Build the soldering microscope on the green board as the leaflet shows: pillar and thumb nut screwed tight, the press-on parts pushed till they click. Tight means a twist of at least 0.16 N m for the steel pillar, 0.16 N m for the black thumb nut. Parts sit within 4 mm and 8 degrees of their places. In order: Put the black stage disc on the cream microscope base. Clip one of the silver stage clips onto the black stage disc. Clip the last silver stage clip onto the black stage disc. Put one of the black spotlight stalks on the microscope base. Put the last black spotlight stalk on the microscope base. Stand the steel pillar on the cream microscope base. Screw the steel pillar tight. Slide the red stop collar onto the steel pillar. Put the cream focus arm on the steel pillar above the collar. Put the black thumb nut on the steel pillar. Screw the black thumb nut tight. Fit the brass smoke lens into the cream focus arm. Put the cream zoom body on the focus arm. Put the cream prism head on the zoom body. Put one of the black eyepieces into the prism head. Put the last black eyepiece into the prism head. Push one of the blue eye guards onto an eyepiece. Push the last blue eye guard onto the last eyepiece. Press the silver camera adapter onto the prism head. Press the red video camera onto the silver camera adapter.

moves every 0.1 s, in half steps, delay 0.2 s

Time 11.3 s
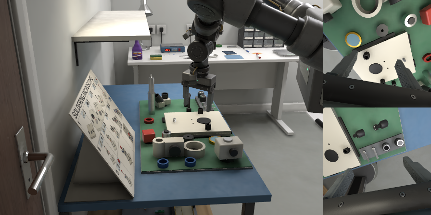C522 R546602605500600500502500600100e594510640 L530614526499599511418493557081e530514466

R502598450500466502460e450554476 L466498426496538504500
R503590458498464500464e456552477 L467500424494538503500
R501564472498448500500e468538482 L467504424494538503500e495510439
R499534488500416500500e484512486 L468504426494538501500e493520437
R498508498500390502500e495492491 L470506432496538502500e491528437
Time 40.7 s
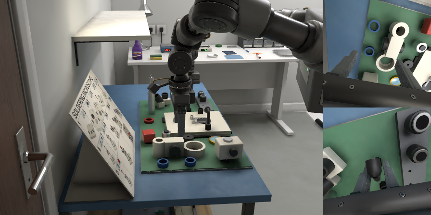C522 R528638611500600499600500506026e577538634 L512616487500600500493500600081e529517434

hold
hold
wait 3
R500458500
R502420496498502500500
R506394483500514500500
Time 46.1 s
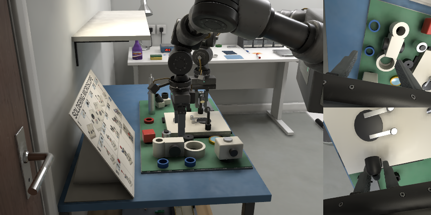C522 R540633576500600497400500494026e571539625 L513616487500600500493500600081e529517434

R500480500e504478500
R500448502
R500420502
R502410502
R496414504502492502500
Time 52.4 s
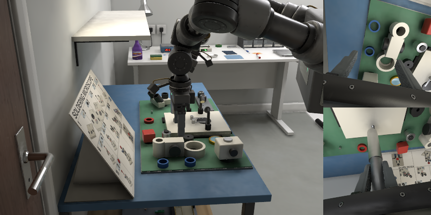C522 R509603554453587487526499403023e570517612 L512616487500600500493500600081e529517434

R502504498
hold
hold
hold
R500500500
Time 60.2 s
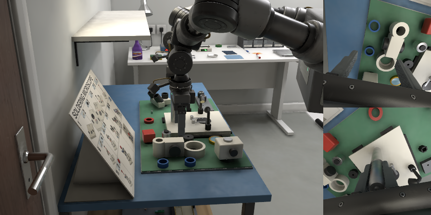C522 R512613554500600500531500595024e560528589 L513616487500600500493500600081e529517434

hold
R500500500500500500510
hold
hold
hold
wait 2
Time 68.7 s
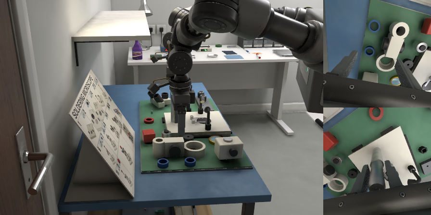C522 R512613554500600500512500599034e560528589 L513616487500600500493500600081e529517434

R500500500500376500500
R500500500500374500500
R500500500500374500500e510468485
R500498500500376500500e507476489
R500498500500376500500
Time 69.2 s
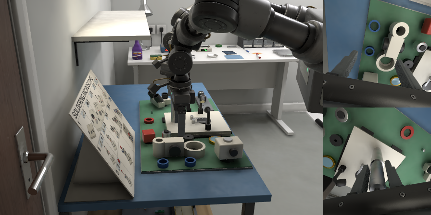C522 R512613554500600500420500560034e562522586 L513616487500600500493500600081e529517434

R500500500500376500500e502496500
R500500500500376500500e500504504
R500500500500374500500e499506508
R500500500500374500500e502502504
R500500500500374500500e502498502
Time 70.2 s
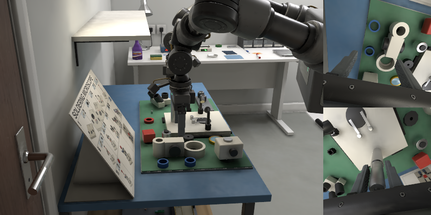C522 R512613554500600500487500401034e563519585 L513616487500600500493500600081e529517434

R500500500500376500500e500498498
R500500500500374500500e500500500
R500498500500378500500e500500502
R502500500500382500500e500500500
R500500500500408500500e500502502
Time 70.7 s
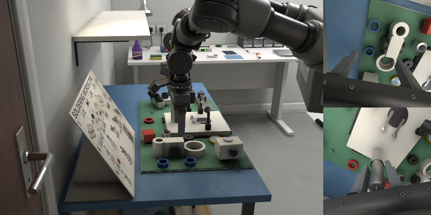C522 R512613554500600500580500440034e563518585 L513616487500600500493500600081e529517434

R500500500500442500500
R500500500500476500500
hold
hold
R500498500500500500500
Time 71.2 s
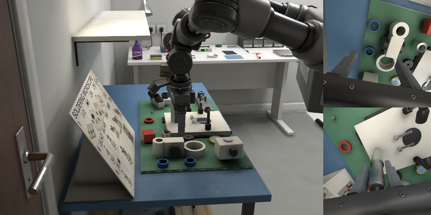C522 R512613554500600500600500491034e563518585 L513616487500600500493500600081e529517434

R500498500500500500480
hold
hold
hold
hold
hold
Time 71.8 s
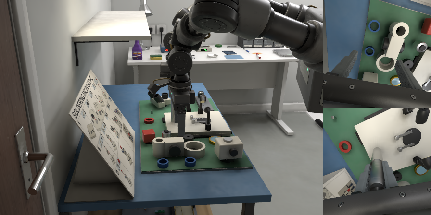C522 R512613554500600500600500491024e563518584 L513616487500600500493500600081e529517434

R502500500500542500500
R502500500500586500500
R500500500500614500500
R502500500500616500500
R502500500500616500500
R502500500500614500500
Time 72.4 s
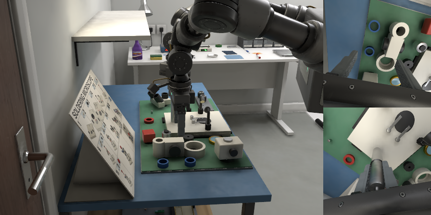C522 R512613554500600500580500440024e562521586 L512616487500600500493500600081e529517434

R502500500500616500500e495520507
R502500500500616500500e497514506
R502500500500616500500e500504502
R502500500500616500500e502494500
R502500500500616500500
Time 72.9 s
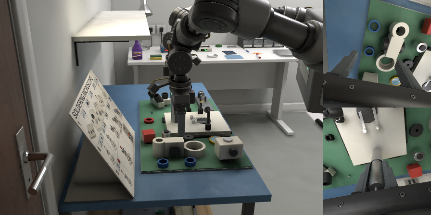C522 R512613554500600500497500400024e560527589 L513616487500600500493500600081e529517434

R502500500500616500500e500500502
R502500500500616500500e500500500
R502500500500614500500e500498500
R500500500500614500500e500500500
R500500500500614500500e500502500
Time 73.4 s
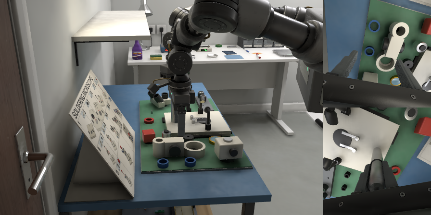C522 R512613554500600500415500447024e560526589 L513616487500600500493500600081e529517434

R500500500500614500500e500502500
R500500500500616500500e500498498
R500500500500616500500e500498500
R500500500500616500500e500500500
R500500500500616500500e500500500
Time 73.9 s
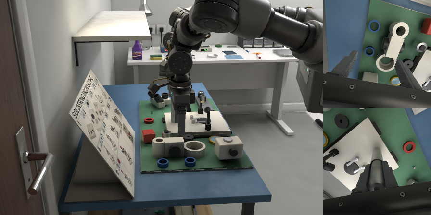C522 R512613554500600500408500539024e560527589 L513616487500600500493500600081e529517434

R500500500500616500500e498502498
R500500500500616500500e500500500
R500500500500616500500
R500500500500616500500e496514502
R500500500500610500500
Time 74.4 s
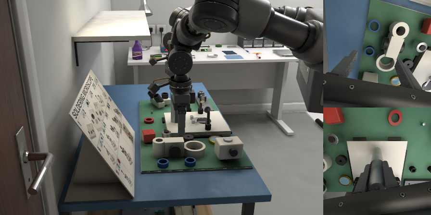C522 R512613554500600500480500598024e560527589 L513616487500600500493500600081e529517434

R500500500500572500500
hold
hold
R500500500500500500500
hold
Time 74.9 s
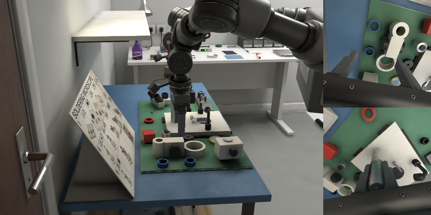C522 R512613554500600500540500592024e560530590 L513616487500600500493500600081e529517434

R500500500500500500510
hold
hold
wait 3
R500500500500476500500
R500500500500430500500
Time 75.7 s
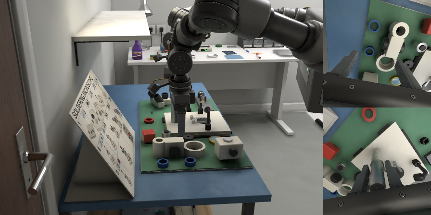C522 R512613554500600500540500592034e560530590 L513616487500600500493500600081e529517434

R500500500500392500500e505474491
R500500500500378500500
R502500500500376500500
R502500500500376500500
R500498500500374500500e508468485
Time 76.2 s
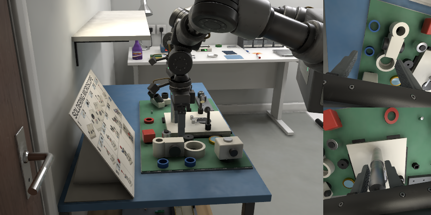C522 R512613554500600500472500596034e560526589 L513616487500600500493500600081e529517434

R500498500500374500500
R500498500500374500500
R502500500500376500500e505486493
R500500500500376500500e504494498
R500500500500376500500e502500502
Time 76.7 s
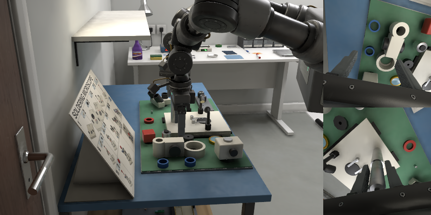C522 R512613554500600500403500523034e562520585 L513616487500600500493500600081e529517434

R500500502500376502500e500500502
R500500500500376502500e500498500
R500500500500376500500e500500500
R500498500500376500500e500498498
R500500500500374500500e500500500
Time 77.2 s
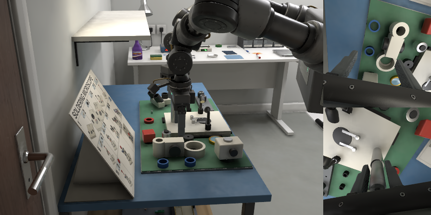C522 R512613554500600500431500428034e563519585 L513616487500600500493500600081e529517434

R500500500500374500500e500498498
R500500500500374500500e500500498
R500500500500376500500e500500500
R500500500500374500500e500500500
R500498500500376500500e500502502
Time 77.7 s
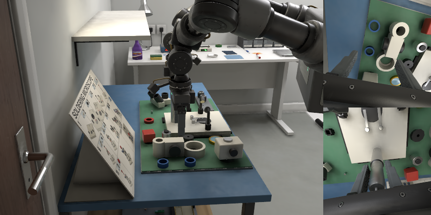C522 R512613554500600500528500404034e562518585 L513616487500600500493500600081e529517434

R502500500500378500500e500500500
R502500500500384500500e500500500
R500500500500408500500
R500500500500442500500
R500498500500474500500
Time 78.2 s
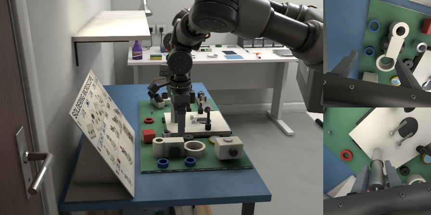C522 R512613554500600500596500473034e562518585 L513616487500600500493500600081e529517434

hold
hold
hold
R500500500500500500480
hold
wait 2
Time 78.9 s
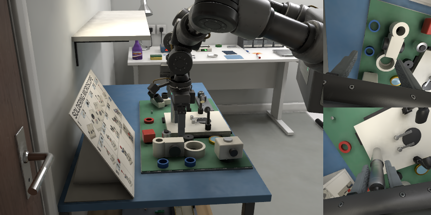C522 R512613554500600500600500490034e563518584 L513616487500600500493500600081e529517434

hold
hold
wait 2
R500500500500544500500
R500500500500588500500
R502500500500614500500
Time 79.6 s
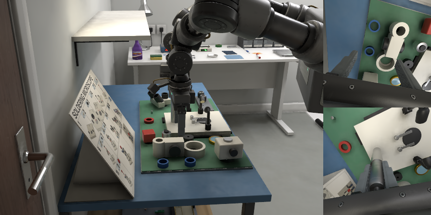C522 R512613554500600500600500490024e563518584 L513616487500600500493500600081e529517434

R502500500500614500500
R502500500500614500500
R502500500500616500500
R502500500500616500500
R502500500500616500500e497516508
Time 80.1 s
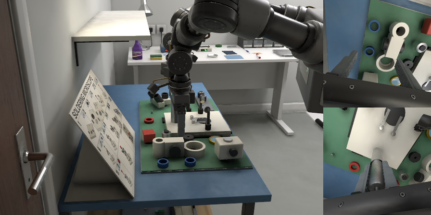C522 R512613554500600500559500419024e561523587 L512616487500600500493500600081e529517434

R502500500500614500500e500504504
R502500500500614500500e500502502
R502500500500616500500e500500502
R502500500500616500500e500502502
R502500500500616500500e500500500
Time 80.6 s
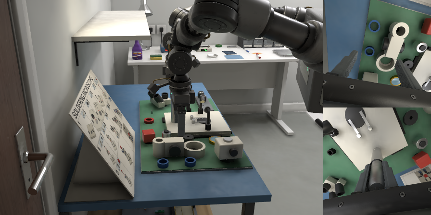C522 R512613554500600500467500406024e560527589 L512616487500600500493500600081e529517434

R502500500500616500500e502496500
R502500500500616500500e500498498
R500500498500616500500e500500500
R500500500500614500500e500500500
R500500500500614500500e498502498
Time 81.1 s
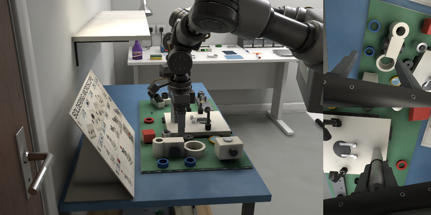C522 R512613554500600500403500474024e560527589 L513616487500600500493500600081e529517434

R500500500500616500500e500500500
R500500500500616500500e500498498
R500500500500614500500e500498498
R500500500500616500500e500498498
R500500500500616500500
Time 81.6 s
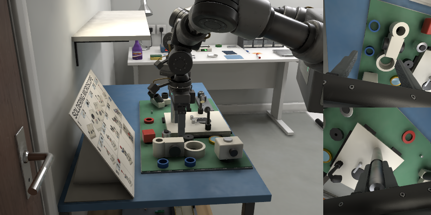C522 R512613554500600500424500565024e560527589 L513616487500600500493500600081e529517434

R500500500500616500500e496512502
R500500500500614500500e498506500
R500500500500608500500
R500500500500572500500
R500500500500534500500
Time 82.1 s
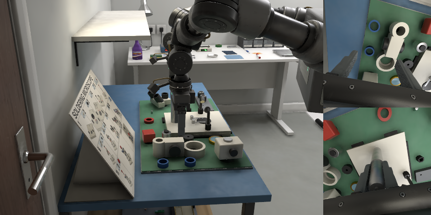C522 R512613554500600500511500599024e560528589 L513616487500600500493500600081e529517434

hold
hold
hold
R500500500500498500510
hold
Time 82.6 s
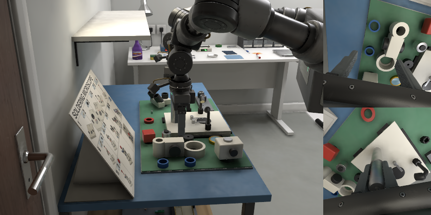C522 R512614554500600500542500591024e560529590 L513616487500600500493500600081e529517434

hold
hold
R500500500500476500500
R500500500500432500500
R500500500500394500500e505472489
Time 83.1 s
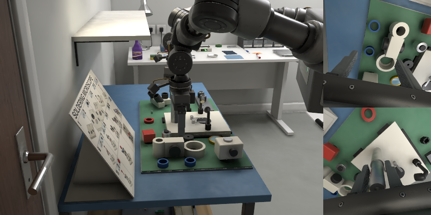C522 R512614554500600500541500591034e560529590 L513616487500600500493500600081e529517434

R502500500500376500500
R502498500500374500500
R502500500500374500500
R500500500500376500500e508470483
R500500500500374500500
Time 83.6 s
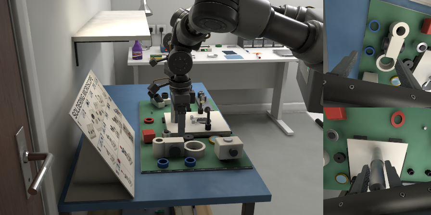C522 R512614554500600500454500589034e561524588 L513616487500600500493500600081e529517434

R500498500500374500500e505480489
R500498500500374500500e502494496
R500500500500376500500e500500500
R500500502500376500500e500500500
R500500500500376500500e500498500
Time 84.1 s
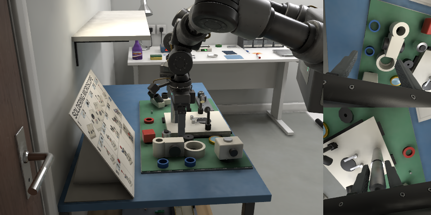C522 R512614554500600500400500504034e562519585 L513616487500600500493500600081e529517434

R500500500500374500500e500500500
R500500500500376500500e502498500
R500500500500374500500e502498500
R500500500500374500500e502498500
R500500500500374500500e500502502
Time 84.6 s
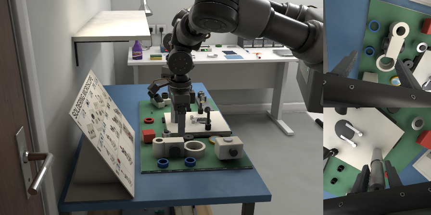C522 R512614554500600500446500416034e562519585 L513616487500600500493500600081e529517434

R500500500500376500500e500504504
R500500500500376500500e500502502
R500500500500374500500e502498500
R502500500500374500500e502496500
R502498500500380500500e500500502
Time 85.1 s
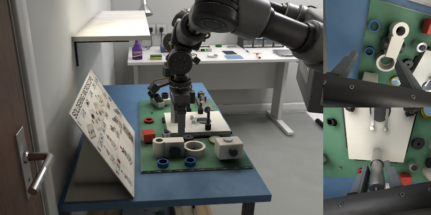C522 R512614554500600500546500411034e562519585 L513616487500600500493500600081e529517434

R500498500500384500500e500502502
R500500500500406500500
R500502500500444500500e500502502
R500500500500476500500
hold
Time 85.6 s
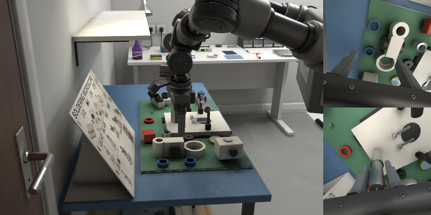C522 R512614554500600500598500482034e562519585 L513616487500600500493500600081e529517434

hold
hold
R500498500500500500480
hold
hold
hold
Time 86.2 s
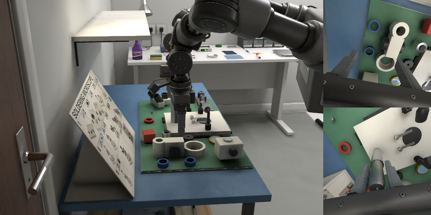C522 R512614554500600500599500489033e562519585 L513616487500600500493500600081e529517434

hold
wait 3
R500500500500544500500
R500502500500590500500
R500502500500618500500
R500502500500622500500
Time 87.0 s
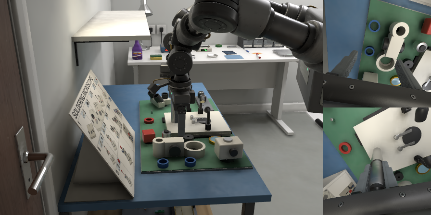C522 R512614554500600500598500481024e562520585 L513616487500600500493500600081e529517434

R500502500500622500500
R500502500500620500500
R500502500500620500500e497516508
R502502500500620500500e500502502
R500502500500622500500e502498502
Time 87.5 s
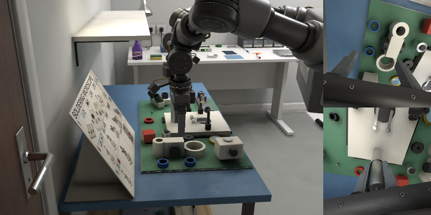C522 R512614554500600500537500407024e560527588 L513616487500600500493500600081e529517434

R500502500500622500500e500500500
R500502500500622500500e500500500
R500502500500620500500e500502502
R500502500500620500500e500500500
R500502500500620500500e502498502
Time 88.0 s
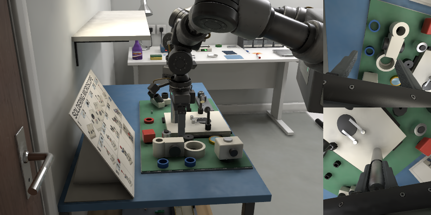C522 R512614554500600500440500420024e560527589 L513616487500600500493500600081e529517434

R500502500500622500500e500502502
R500502500500622500500e500502502
R500502500500620500500e500504502
R500502500500620500500e500502500
R500502500500622500500e500498498
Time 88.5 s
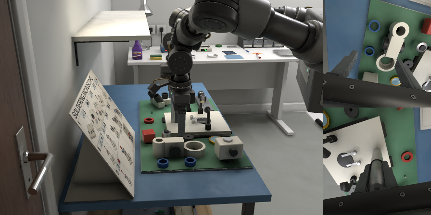C522 R512614554500600500400500508024e560527589 L513616487500600500493500600081e529517434

R500502500500622500500
R500502500500620500500e498504500
R500502500500622500500e500500500
R500502500500624500500e500500500
R500502500500616500500
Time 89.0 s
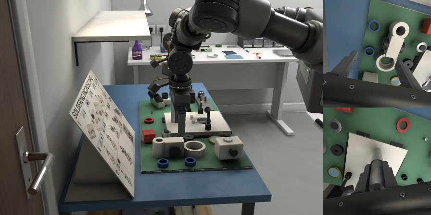C522 R512614554500600500453500589024e560528589 L513616487500600500493500600081e529517434

R500502500500578500500
R500502500500536500500
hold
hold
R500502500500504500510
